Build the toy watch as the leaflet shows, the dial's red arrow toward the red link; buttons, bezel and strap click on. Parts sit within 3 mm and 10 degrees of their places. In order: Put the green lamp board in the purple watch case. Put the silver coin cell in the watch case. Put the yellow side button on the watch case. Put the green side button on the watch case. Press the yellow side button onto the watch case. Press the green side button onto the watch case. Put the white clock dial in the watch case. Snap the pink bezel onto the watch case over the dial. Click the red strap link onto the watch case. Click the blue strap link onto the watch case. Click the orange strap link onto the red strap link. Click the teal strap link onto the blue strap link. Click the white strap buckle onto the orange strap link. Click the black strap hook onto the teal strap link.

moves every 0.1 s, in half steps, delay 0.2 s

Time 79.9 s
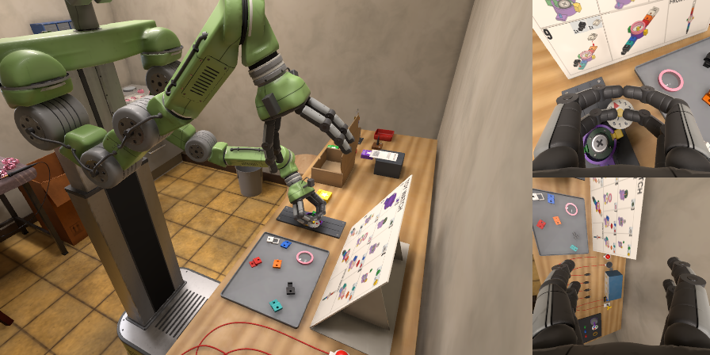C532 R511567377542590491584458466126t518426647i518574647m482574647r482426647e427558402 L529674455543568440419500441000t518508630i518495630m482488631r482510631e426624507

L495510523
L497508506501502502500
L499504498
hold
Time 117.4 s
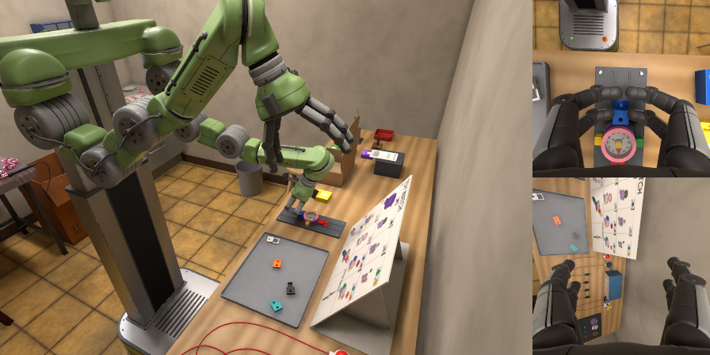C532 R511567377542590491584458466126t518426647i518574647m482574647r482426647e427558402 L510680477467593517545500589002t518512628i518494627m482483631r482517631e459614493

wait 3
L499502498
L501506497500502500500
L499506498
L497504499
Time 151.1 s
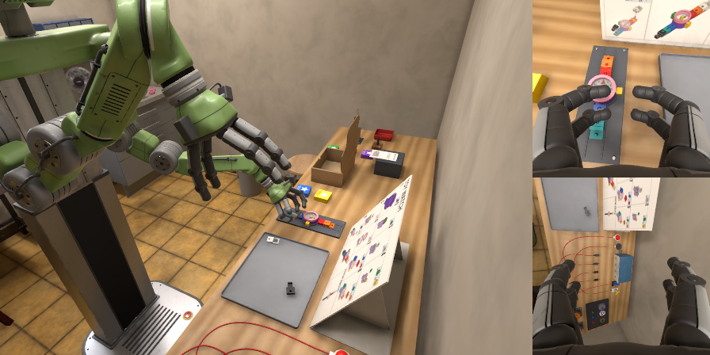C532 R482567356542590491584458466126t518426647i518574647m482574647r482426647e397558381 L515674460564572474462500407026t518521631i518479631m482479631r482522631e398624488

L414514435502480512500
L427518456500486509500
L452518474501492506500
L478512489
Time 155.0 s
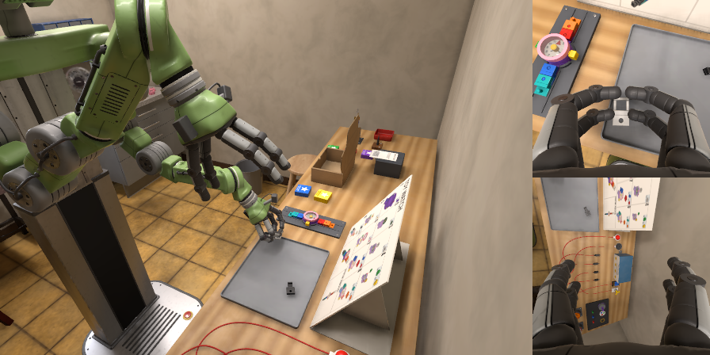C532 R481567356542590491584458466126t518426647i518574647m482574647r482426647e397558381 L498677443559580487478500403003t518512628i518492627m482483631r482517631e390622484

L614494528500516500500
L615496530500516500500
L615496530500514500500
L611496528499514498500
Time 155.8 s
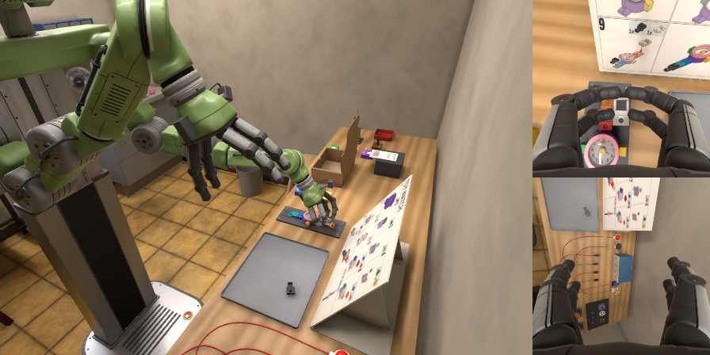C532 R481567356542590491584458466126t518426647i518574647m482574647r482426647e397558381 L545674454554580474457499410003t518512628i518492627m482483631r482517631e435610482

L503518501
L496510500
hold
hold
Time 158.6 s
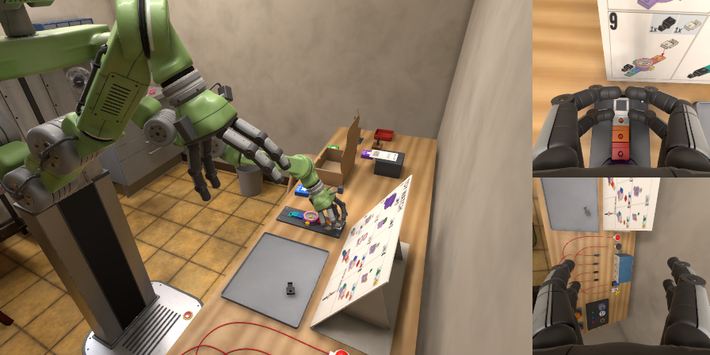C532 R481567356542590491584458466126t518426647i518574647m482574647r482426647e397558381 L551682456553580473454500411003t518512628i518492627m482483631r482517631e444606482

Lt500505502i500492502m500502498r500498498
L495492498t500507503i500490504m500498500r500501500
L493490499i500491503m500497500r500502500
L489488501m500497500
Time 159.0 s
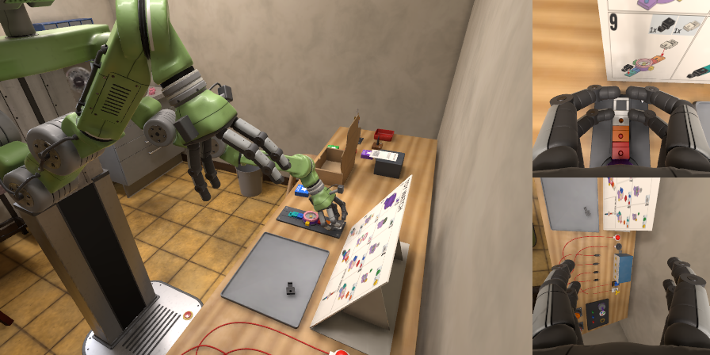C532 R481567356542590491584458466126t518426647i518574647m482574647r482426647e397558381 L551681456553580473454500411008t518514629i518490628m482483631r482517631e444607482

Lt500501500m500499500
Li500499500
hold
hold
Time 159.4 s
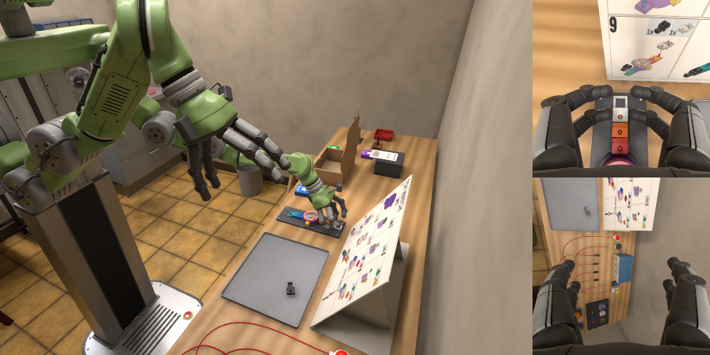C532 R481567356542590491584458466126t518426647i518574647m482574647r482426647e397558381 L550680456554580473454500411022t518519631i518481631m482481631r482519631e442607483

L492498502t500497500i500503500m500503500r500497500
L487498505t500495500i500505500m500505500r500495500
Lt500495500i500505500m500505500r500495500
L494498501t500496500i500505500m500505500r500495500
L497500499t500497500i500505500m500505500r500495500
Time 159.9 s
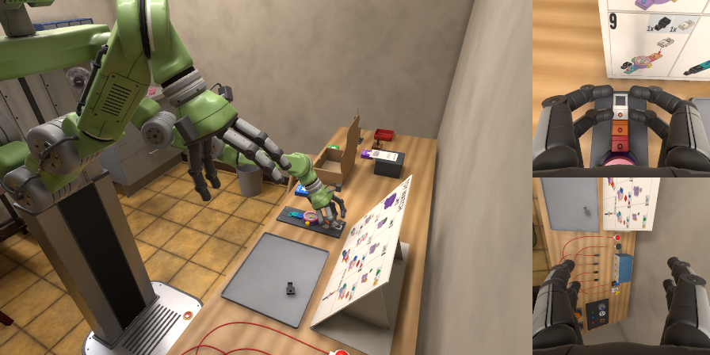C532 R482567356542590491584458466126t518426647i518574647m482574647r482426647e397558381 L549680457553580473454500411017t518517631i518483631m482483631r482517631e441608483

L497506499t500497500i500504500
L497512499t500501500i500501500m500501500r500499500
L496520500t500499499i500504498m500504498r500496498
L493530499t500497498i500507497m500507497r500493497
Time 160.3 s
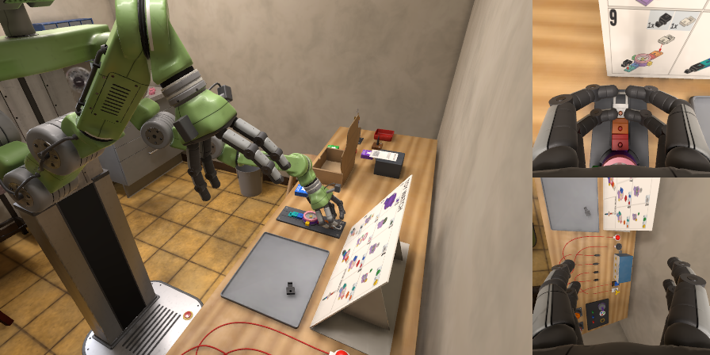C532 R481567356542590491584458466126t518426647i518574647m482574647r482426647e397558381 L549681457554580472454500411007t518512631i518489631m482489631r482511631e441608483

L491536500t500495497i500508496m500508497r500492497
L489542501t500496498i500506497
L489544501t500501502i500495502m500497504r500503504
Lm500496505r500504505
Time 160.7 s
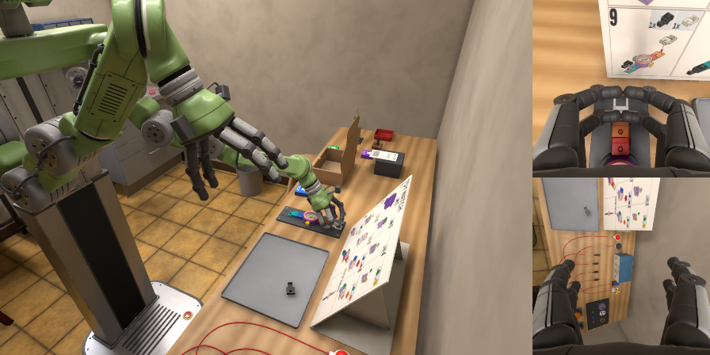C532 R480567356542590491584457466126t518426647i518574647m482574647r482426647e397558381 L549682457555579473454501411000t518509629i518495628m482493627r482507627e443608483

Lt500501502m500495506
L488544502m500494506r500505506
Lm500493507r500505507
Lm500492508r500506508
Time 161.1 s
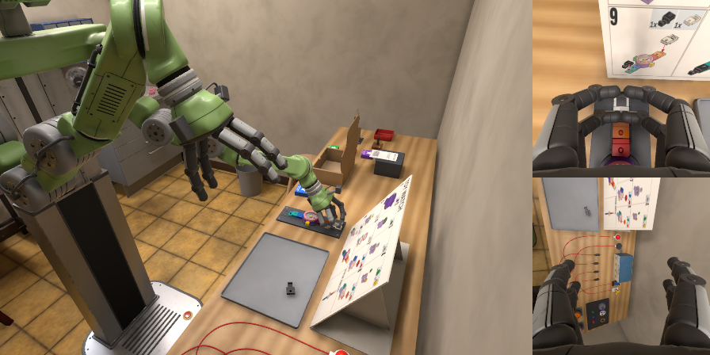C532 R480567356542590491584457466126t518426647i518574647m482574647r482426647e397558381 L550682457555579473455501411003t518510630i518491630m482494626r482507626e444607482

Lm500492509
L488550502m500491509r500507509
L488554502m500490510r500509510
L488556502m500489511
Lm500487511r500510511
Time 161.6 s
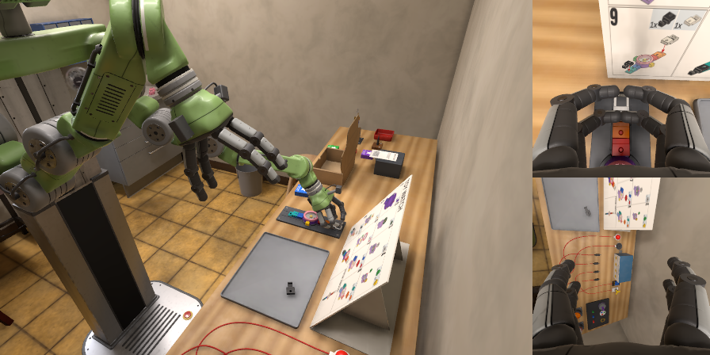C532 R480567356542590491584457466126t518426647i518574647m482574647r482426647e397558381 L550682457554579473455501411004t518510631i518490630m482494627r482507626e444607482

Lm500486512r500511512
Lm500485512r500512512
L489552501t500503500i500497501m500481512r500516512
L489528501t500508500i500492501m500473511r500525511
L489502501t500511500i500490500m500467509r500531510
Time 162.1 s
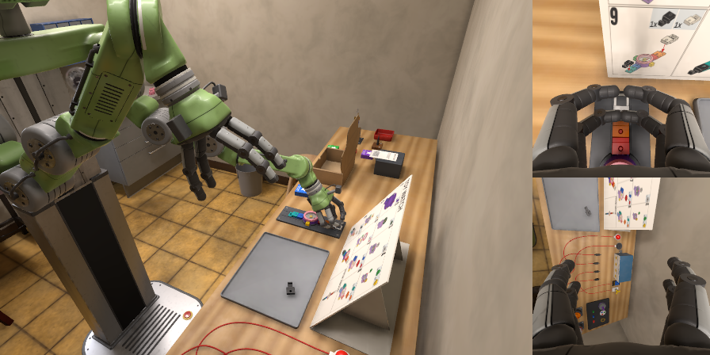C532 R479567356542590491584457466126t518426647i518574647m482574647r482426647e397558381 L549682457554580473455501411004t518510631i518490630m482494628r482507628e445606482

L491488500t500508500i500492500m500468506r500531507
L493480499m500482501r500525504
L497460499m500507495r500496495
L490466499499502498500m500516495r500486494
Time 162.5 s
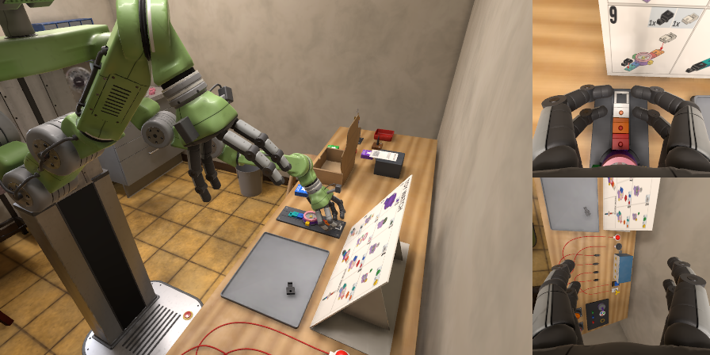C532 R482568356542591491584458466126t518426647i518574647m482574647r482426647e397558381 L548681457552581473454500411023t518520631i518481630m482467637r482531637e442608483

L484476488499506498500m500514496r500485495e495504498
L480488472499512498500r500491497e492510493
L465496444500524500500e486512487
L450496422500536500500m500502499
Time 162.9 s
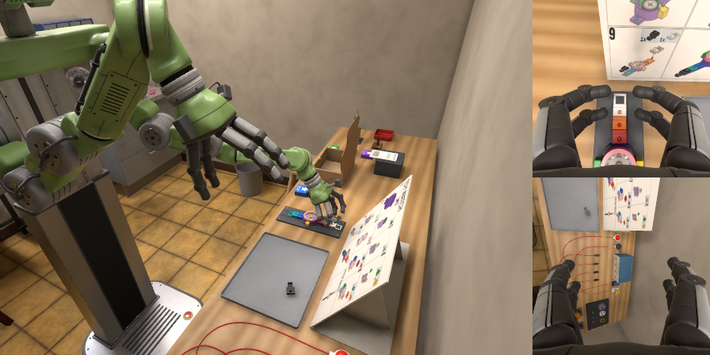C532 R481567356542590491584458466126t518426647i518574647m482574647r482426647e397558381 L548675456553580471453500412026t518521631i518479631m482476632r482525632e439608483

L438498409500544500500m500501499
L433496404499546498500
L432496402497546499500
L432500402498546501500
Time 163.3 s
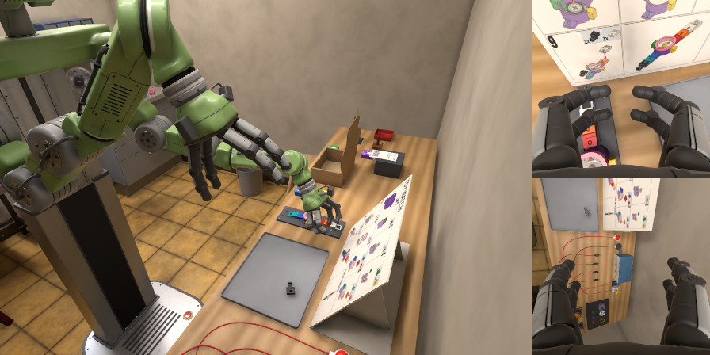C532 R482567356542590491584458466126t518426647i518574647m482574647r482426647e397558381 L538674440545580460433500426026t518521631i518479631m482479631r482521631e434611480

L434498402498546501500
L432500402498546501500
L433500404498546501500
L432502405498546501500
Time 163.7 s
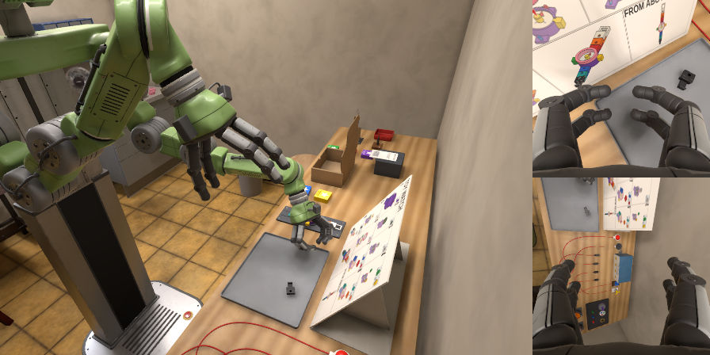C532 R481567356542590491584458466126t518426647i518574647m482574647r482426647e397558381 L523674419529579447412500453026t518521631i518479631m482479631r482521631e432611474

L435506410498544501500
L438512417498542501500
L455514440498530501500
L472516465500518500500
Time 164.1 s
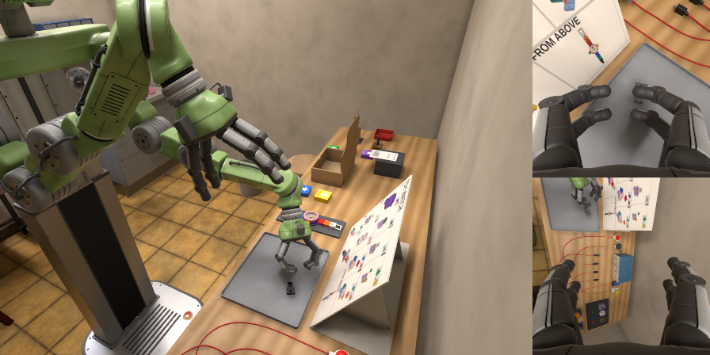C532 R481567356542590491584458466126t518426647i518574647m482574647r482426647e397558381 L509675398509579439401500485026t518521631i518479631m482479631r482521631e433609466

L486512487500508500500
hold
L496498502
L496498502
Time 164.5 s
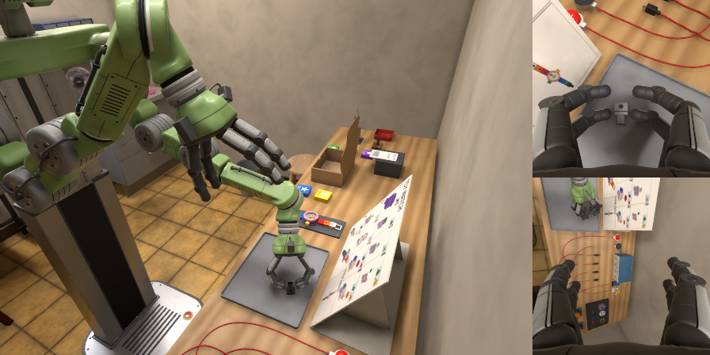C532 R481567356542590491584458466126t518426647i518574647m482574647r482426647e397558381 L502679388499579439400500501026t518521631i518479631m482479631r482521631e436607461

hold
hold
hold
hold
L497498504
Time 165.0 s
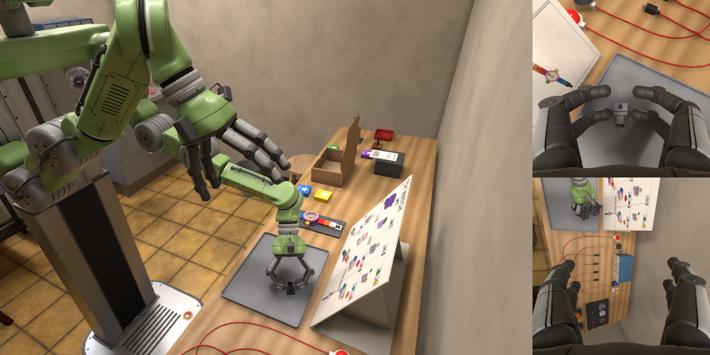C532 R481567356542590491584458466126t518426647i518574647m482574647r482426647e397558381 L502679388499579438400500500026t518521631i518479631m482479631r482521631e436607461

hold
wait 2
L497504504500498500500
L497510504500496500500
L497512504
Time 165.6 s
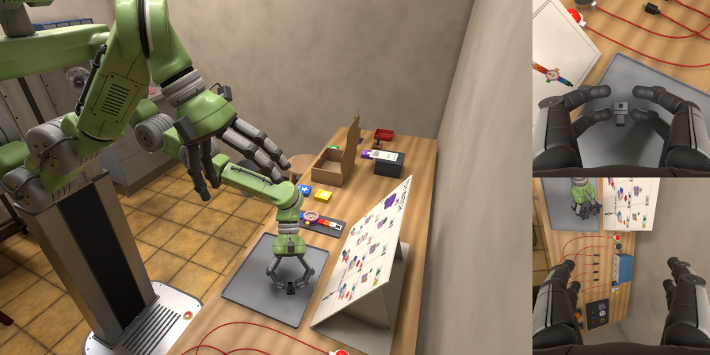C532 R481567356542590491584458466126t518426647i518574647m482574647r482426647e397558381 L502679389499579438400500500026t518521631i518479631m482479631r482521631e436607461

L496508502
L496506502
L496506502
hold
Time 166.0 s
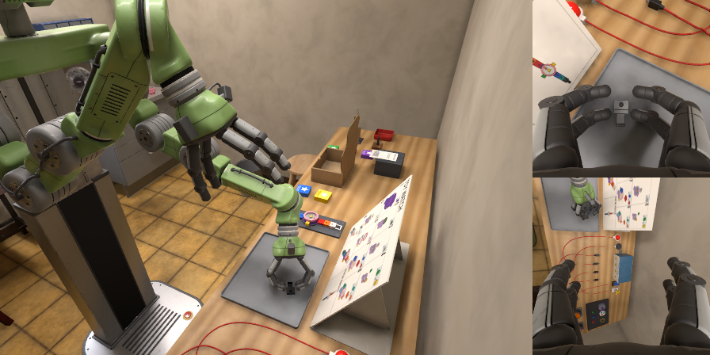C532 R481567356542590491584458466126t518426647i518574647m482574647r482426647e397558381 L503681389500579438400499499026t518521631i518479631m482479631r482521631e436608461

hold
hold
L496500500t500495500i500505500m500505500r500495500
hold
L496500502i500505500m500505500r500495500
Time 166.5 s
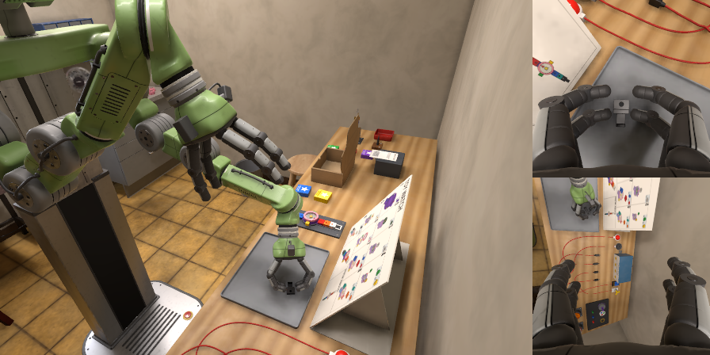C532 R481567356542590491584458466126t518426647i518574647m482574647r482426647e397558381 L503683389500579438400499499026t518521631i518479631m482479631r482521631e436608461

Lt500497500i500505500m500505500r500495500
Lt500497500m500500499r500499500
Lt500497500m500500499
Lt500501499i500502499m500504498r500496498
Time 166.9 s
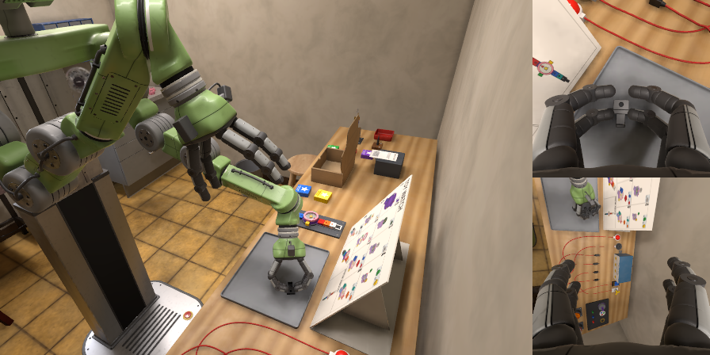C532 R481567356542590491584458466126t518426647i518574647m482574647r482426647e397558381 L503683389501579438400500499015t518516631i518485631m482483631r482517631e437608461

Lt500500498i500504497m500507497r500493496
hold
Lt500498499i500504498m500508497r500492496
Lt500498499i500503499m500509497r500491496
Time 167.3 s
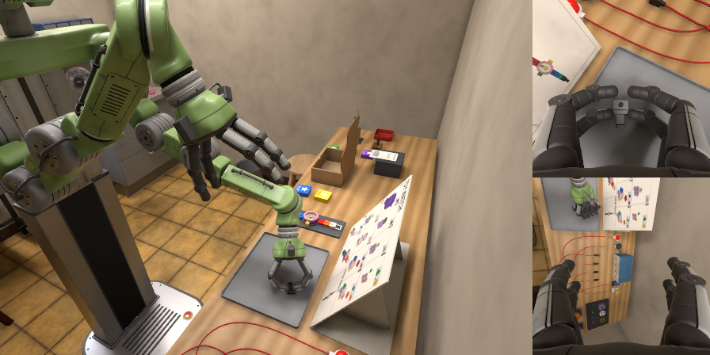C532 R481567356542590491584458466126t518426647i518574647m482574647r482426647e397558381 L503683389500579439400499499009t518514630i518489629m482483630r482517631e437608461

L496496500t500498499i500503499m500510496
L496494500r500490495
L498488501m500510495
L498478501
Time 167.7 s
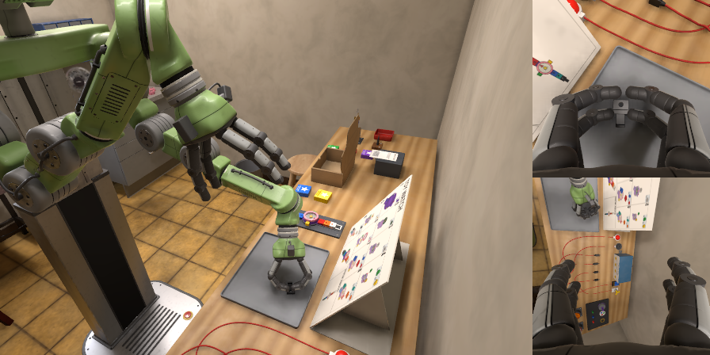C532 R481567356542590491584458466126t518426647i518574647m482574647r482426647e397558381 L502683389500579439400499499003t518512628i518493627m482483631r482517631e436608461

L499468510499496498500
L497462524499490498500
L500466555500480500500
L504474589500468500500
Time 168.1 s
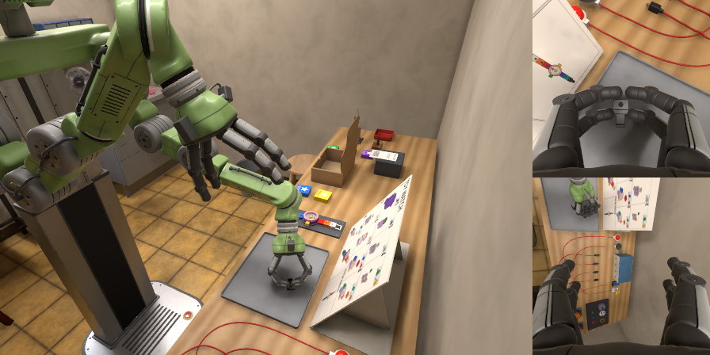C532 R481567356542590491584458466126t518426647i518574647m482574647r482426647e397558381 L503678391502579438400500496003t518512628i518493627m482483631r482517631e435608462

L505484612500460500500
L506492622500458500500
L507498624498456501500e440532553
L507502624500454500500e444532547
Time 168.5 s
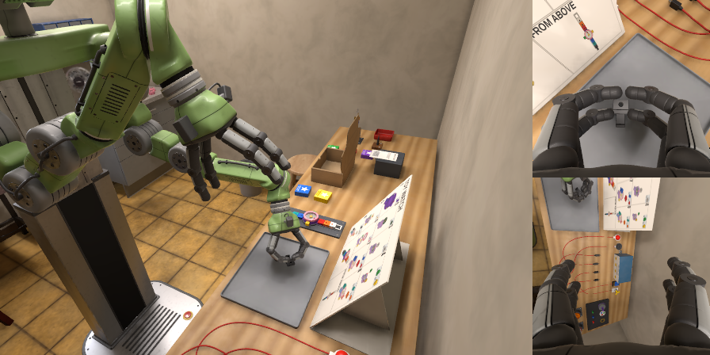C532 R481567356542590491584458466126t518426647i518574647m482574647r482426647e397558381 L504673410517579441404500472003t518512628i518493627m482483631r482517631e423614473

L507500624500454500500e447522541
L506500627500454500500
L506500627500454500500
L506500627502454499500
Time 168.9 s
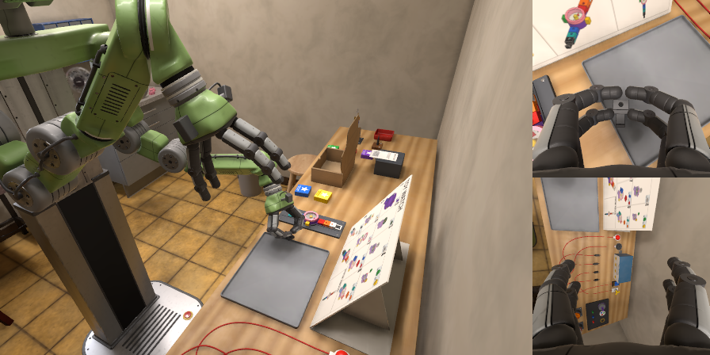C532 R481567356542590491584458466126t518426647i518574647m482574647r482426647e397558381 L506673438536578449419500442003t518512628i518493627m482483631r482517631e409620484

L505500625503456501500
L504502619501458502500
L503508597500466500500
L501520564502476499500
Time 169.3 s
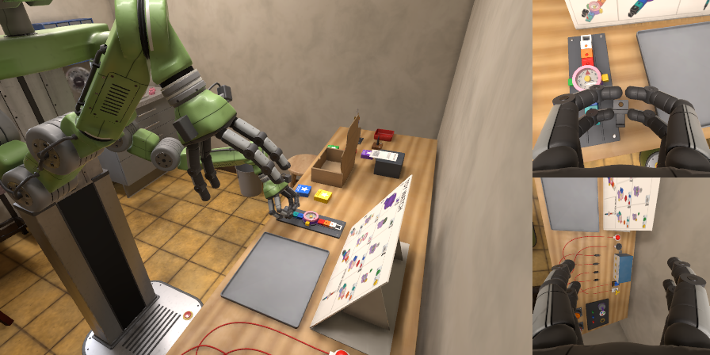C532 R481567356542590491584458466126t518426647i518574647m482574647r482426647e397558381 L508673465550579464442499419002t518512628i518493627m482483631r482517631e400622489

L500526532502486499500
L500522512
L499512503
hold
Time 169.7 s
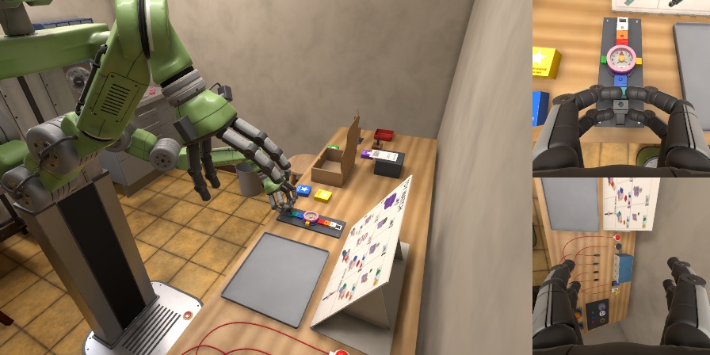C532 R481567356542590491584458466126t518426647i518574647m482574647r482426647e397558381 L509677477555579472455499411002t518512628i518493627m482483631r482517631e397623491

L497500499
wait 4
L499498498
hold
hold
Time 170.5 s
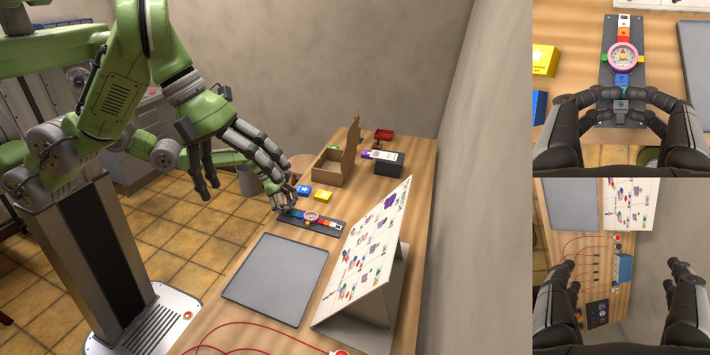C532 R481567356542590491584458466126t518426647i518574647m482574647r482426647e397558381 L509679478555579472455500411002t518512628i518493627m482483631r482517631e397624491

hold
L497498499
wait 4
L500502500
L502504499500502500500
L501506497
